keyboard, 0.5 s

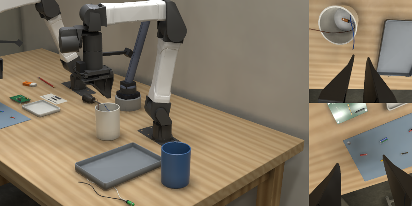R -586 558 1721, -1 100 -9, 57 -7 -82, 75. L -140 507 1384, -1 100 1, 54 1 -84, 22. Camera 681, 0 36 93, 100 -1 0

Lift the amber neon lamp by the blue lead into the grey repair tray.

L> a5 f11 w8 q3 l2
